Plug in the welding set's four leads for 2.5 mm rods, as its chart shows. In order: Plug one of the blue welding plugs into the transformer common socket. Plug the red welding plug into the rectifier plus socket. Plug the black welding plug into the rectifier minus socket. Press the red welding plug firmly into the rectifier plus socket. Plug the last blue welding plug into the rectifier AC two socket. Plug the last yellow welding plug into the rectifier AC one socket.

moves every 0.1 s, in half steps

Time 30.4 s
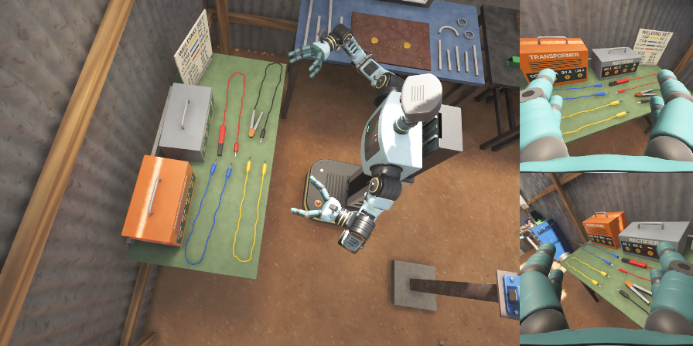C572 R554752451423513438444530577111t519434631i519566631m481566631r481434631e644804499 L552751310417519553551487585112t519566631i519434631m481434631r481566631e615815278

R503500500t500501500i500499500m500499500r500501500 L503500500t500499500i500501500m500501500r500499500
R503504500t500512500i500488500m500488500r500512500 L497500500t500488500i500512500m500512500r500488500
R504510501 L490500502t500488500i500512500m500512500r500488500
R503512503t500511499i500489499m500489499r500511499 L487498502t500489500i500511500m500511500r500489500
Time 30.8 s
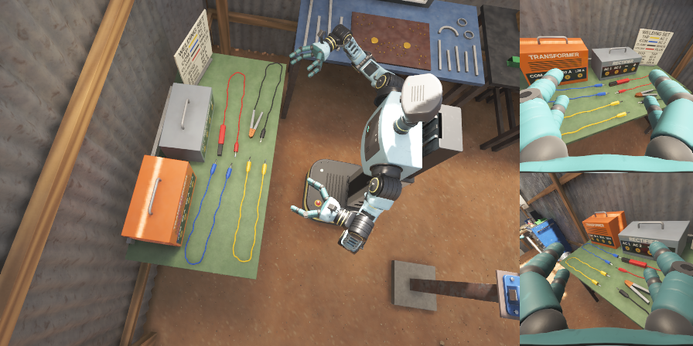C572 R555753451423513438444530577097t519444632i519557632m481557632r481443632e645804498 L551751310417520553551487585098t519556631i519442632m481442632r481558632e615815278

R503508503t500511499i500490499m500490499r500510499 Lt500489500i500511500m500511500r500489500
Rt500512500i500489500m500489500r500511500 Lt500489500i500511500m500511500r500489500
Rt500513500i500488500m500488500r500512500 L503500500t500489500i500511500m500511500r500489500
Rt500513500i500488500m500488500r500512500 Lt500489500i500511500m500511500r500489500
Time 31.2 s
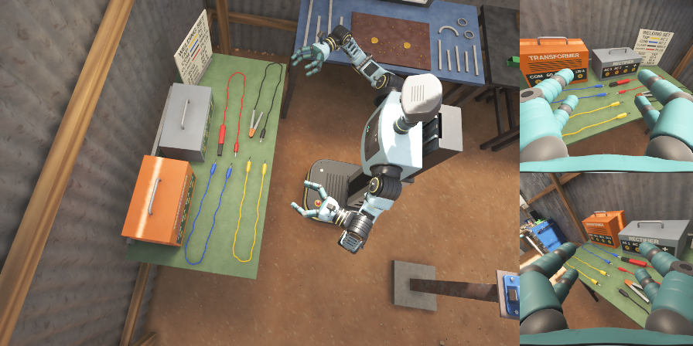C572 R555754452423513438444530577067t519460631i519543631m481543631r481457631e645805498 L550751311417520553551487585070t519542631i519456631m481456631r481544631e614814278

Rt500512500i500488500m500488500r500512500 Lt500489500i500511500m500511500r500489500
Rt500512500i500488500m500488500r500512500 Lt500489500i500511500m500511500r500489500
Rt500512500i500488500m500488500r500512500 Lt500488500i500512500m500512500r500488500
R504498498t500505500i500488500m500488500r500512500 L506498500t500488500i500512500m500512500r500488500
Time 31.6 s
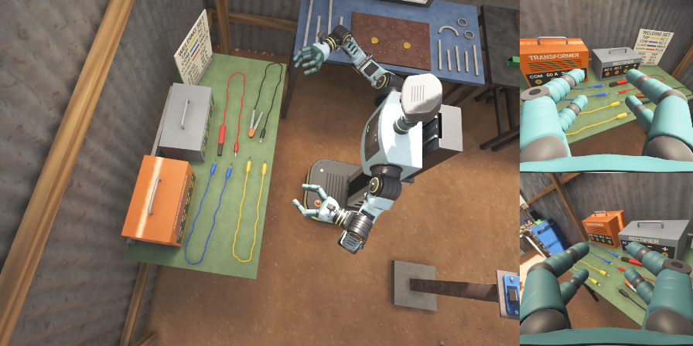C572 R555754452423513438444530577038t519475631i519530631m481530631r481470631e645805498 L550751311417520553551487585043t519528632i519469632m481469632r481531632e614814278

Rt500505500i500495500m500495500r500505500 Lt500494500i500511500m500511500r500489500
Rt500503500i500495500m500495500r500505500 Lt500496499i500506499m500506499r500494499
Rt500506499i500492498m500492498r500508498 L503498500t500497499i500503499m500503499r500497499
Rt500517493i500472489m500472489r500528489 Lt500492498i500510497m500510497r500490497
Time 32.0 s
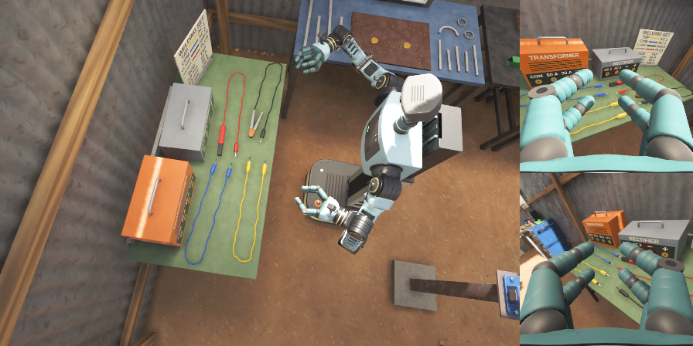C572 R555754451423513438444530577024t519480630i519521630m481521630r481479630e645805498 L550751311417520553551487585028t519521631i519477631m481477631r481523631e614814278

Rt500507498i500489497m500489497r500511497 Lt500499500i500502500m500502500r500498500
Rt500495502i500505502m500505502r500495502 Lt500494498i500511497m500511497r500489497
R504496493499496501500 Lt500503501i500497501m500497501r500503501
R506492478496490504500e497494503
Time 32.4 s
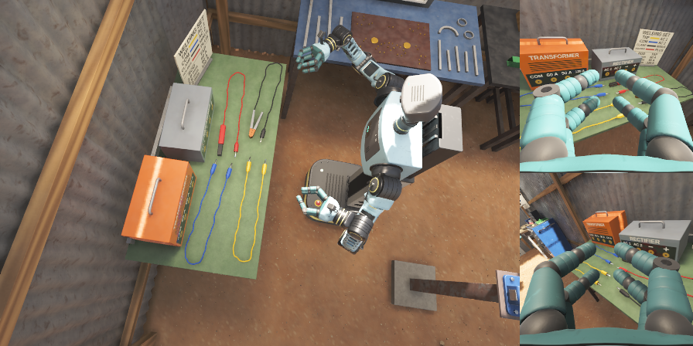C572 R555754451423513438443530576019t519481631i519517630m481517630r481483630e645805498 L550751311417520553551487585017t519517630i519484629m481484629r481516629e614814278

R509484460490482505500e499488507
R515470441478474504500e495484509
R526452432453468498500e497490506 Lt500501500
R540426434421462483500e493500499
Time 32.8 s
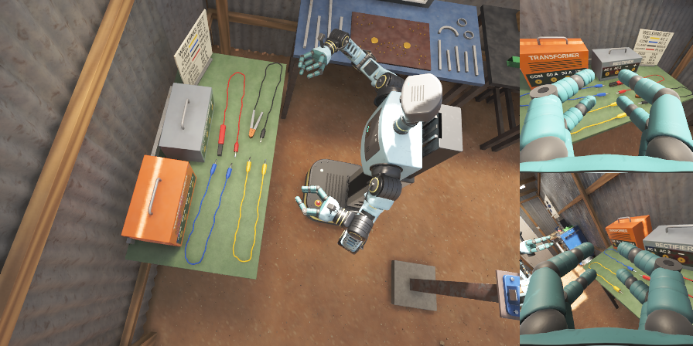C572 R558747440435499424431543559026t519479631i519521631m481521631r481479631e644803499 L550751311417520553551487585026t519521631i519479631m481479631r481521631e614814278

R555398450389454462500e491516489
R565376475364442439500e489528479
R567368509349428423500e490538472
R560372543338412411500
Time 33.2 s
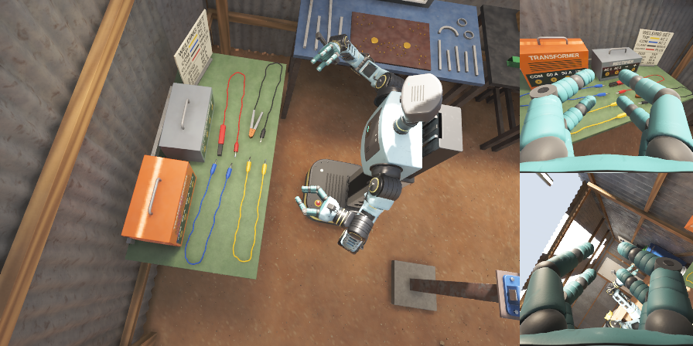C572 R569725436454453425451584478026t519479631i519521631m481521631r481479631e643806497 L550751310417520553551487585027t519521631i519479631m481479631r481521631e614814278

R548386575333394404500
R529410599330376399500
R506442613329360400500
R482480613329350403500
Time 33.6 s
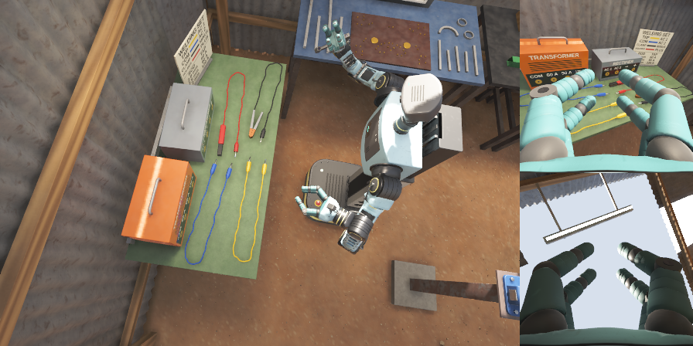C572 R574709452457420458531531410026t519479631i519521631m481521631r481479631e642813491 L550751310417520553551487585027t519521631i519479631m481479631r481521631e614814278

R459518600329344406500
R436560577329344406500e497542452
R411610549329352400500e509536463
R392668516337370386500e527526476
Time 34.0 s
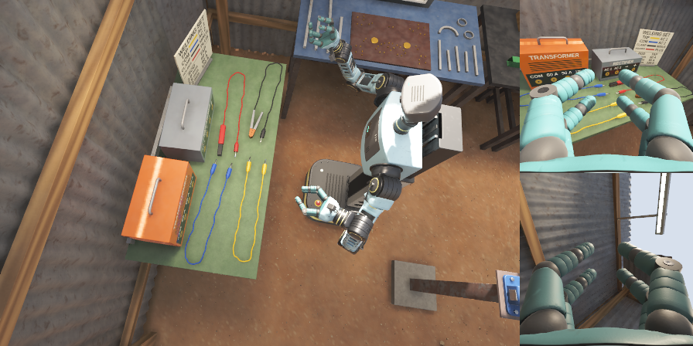C572 R560722468426434493565425514026t519479631i519521631m481521631r481479631e642821483 L550751310417520553551487585027t519521631i519479631m481479631r481521631e614814278

R390724487353396371500e544514493
R416766468375420358500e557500511
R461782460397442354500e564490522
R508772464422460360500e565482526
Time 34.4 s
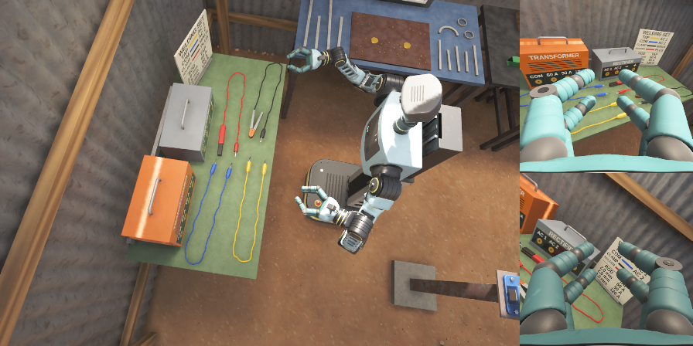C572 R545764464403493479487442580026t519479631i519521631m481521631r481479631e652823483 L550751310417520553551487585027t519521631i519479631m481479631r481521631e614814278

R544744475445474373500e558476528
R563704490466484391500e550472526
R568658502480490412500
R560610505490494437500
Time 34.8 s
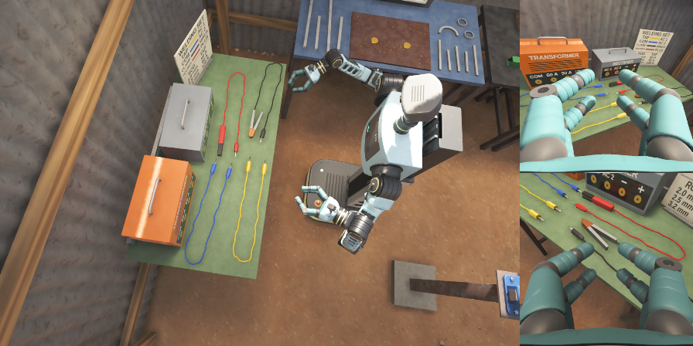C572 R556807460424551461450493586026t519479631i519521631m481521631r481479631e662819486 L550751311417520553551487585027t519521631i519479631m481479631r481521631e614814278

R540566506495496461500
R521530503499498480500
hold
hold
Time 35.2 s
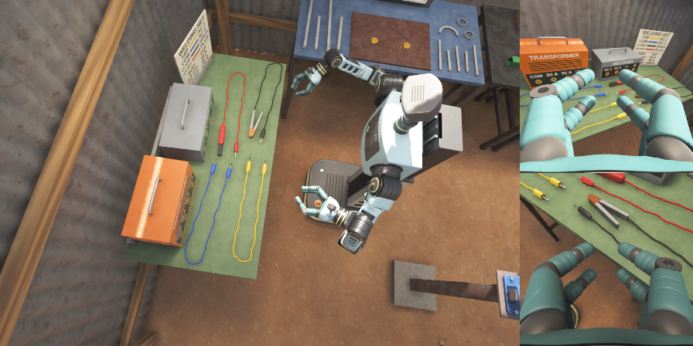C572 R560813460431560459449500586026t519479631i519521631m481521631r481479631e664817488 L550751310417520553551487585027t519521631i519479631m481479631r481521631e614814278

hold
hold
L503498505503502500500
L502496515507508498500
L504494531515516495500e499500499
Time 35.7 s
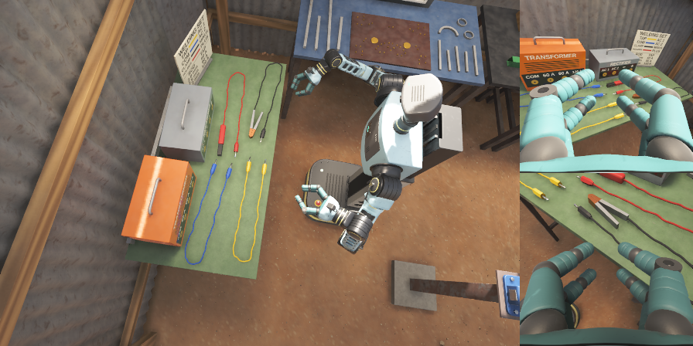C572 R560813460431560459449500586026t519479631i519521631m481521631r481479631e664817488 L550751312419519555553485583027t519521631i519479631m481479631r481521631e614814278

L508490548526526491500e500498497
L515486562537536485500e501500499
L521480575548544479500e500500500
L527470581559552470500e499498501
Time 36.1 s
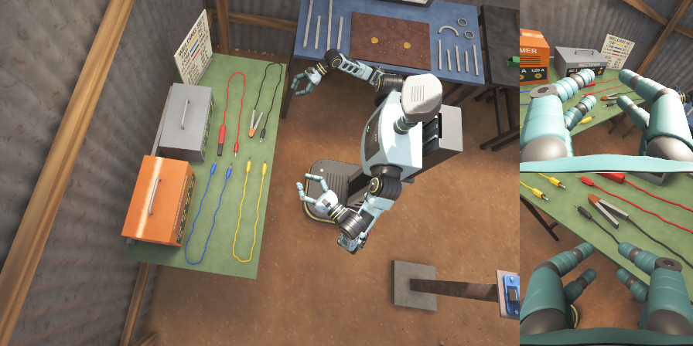C572 R560813460431560459449500586026t519479631i519521631m481521631r481479631e664817488 L552749322432512573565465567027t519521631i519479631m481479631r481521631e614814277

L535462580570560458500e497498500
L539450573581566446500e497500500
L537440557590572430500e497500500
L526428537597576415500e499500501
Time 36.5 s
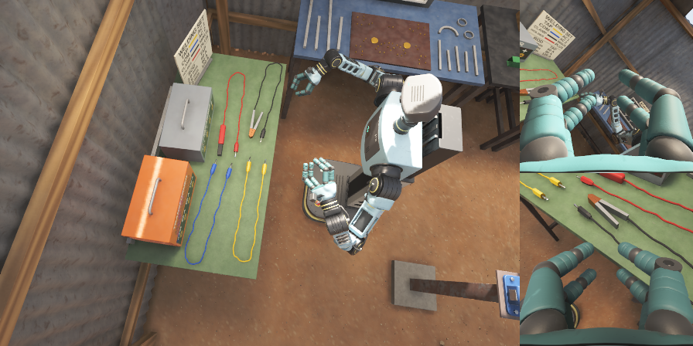C572 R560813460431560459449500586026t519479631i519521631m481521631r481479631e664818488 L560738338471484594558419504027t519521631i519479631m481479631r481522631e614813277

L505424510602580398500e499500501
L472428483607584381500e500502503
L428444460610586365500e500502503
L382476445611588350500e500504503
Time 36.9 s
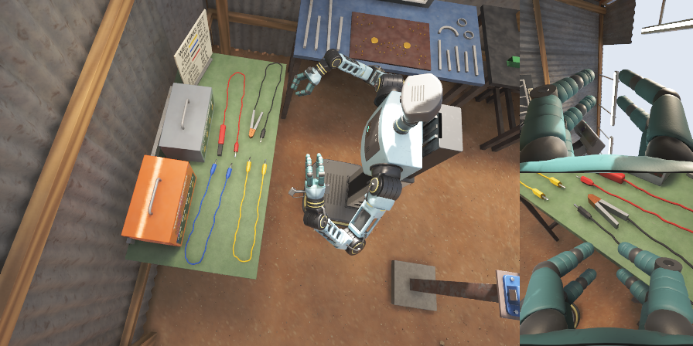C572 R560813461431560459449500586026t519479631i519521631m481521631r481479631e664817488 L556726336488443582489419442027t519521631i519479631m481478631r481522631e613813277

L337524439612588337500e501504501
L303584447612588327500e503504503
L286654466615584318500e504502501
L294726493615580313500e504502501
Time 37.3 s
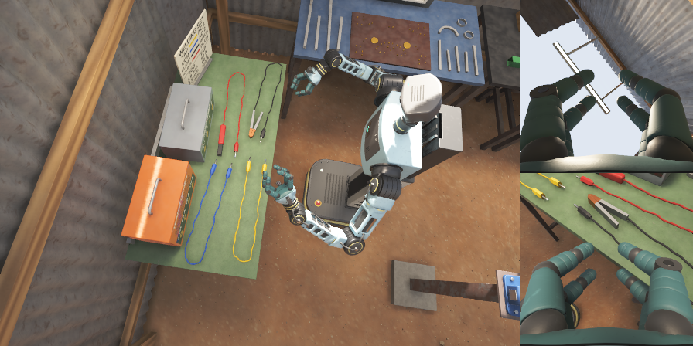C572 R560813461431560459449500586026t519479631i519521631m481521631r481479631e664817488 L517742325443432546418539458027t519521631i519479631m481478631r481522631e613813277

L326790524614572307500e506504500
L379836550613562303500
L440852570601548301500
L491812573576536313500e485504511
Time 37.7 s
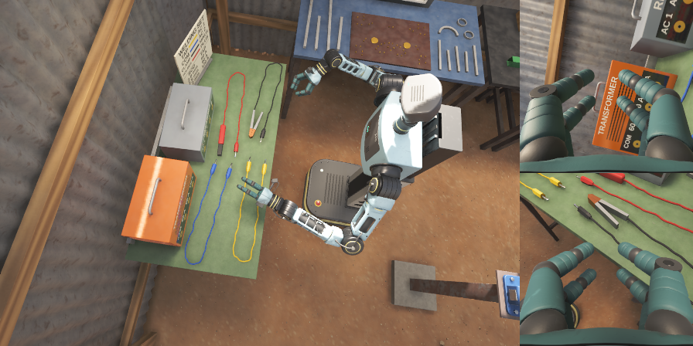C572 R560813460431560459449500586026t519479631i519521631m481521631r481479631e664817488 L496802334412497548512595528027t519521631i519479631m481478631r481522631e614814277

L523726561543528345500e469504520
L538638550519530380500e458502526
L549574541503534406500e449496527
L559538537500540422500e448492525
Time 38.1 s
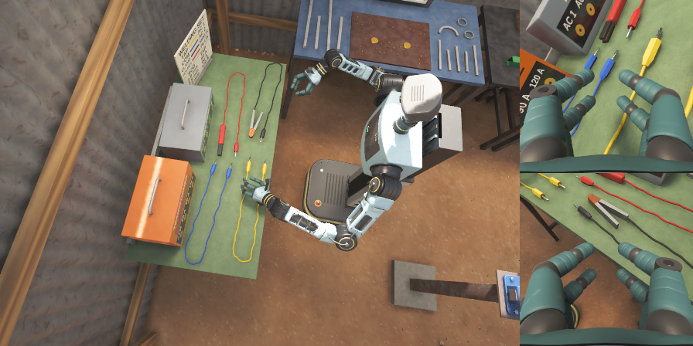C572 R560813461431560459449500586026t519479631i519521631m481521631r481479631e664817488 L503829344441547565577556530027t519521631i519479631m481478631r481522631e608814281

L568514532499542432500e449490527
L574496529500544441500e452488527
L576482523500544446500e455486524
L574474516500544455500e457486524
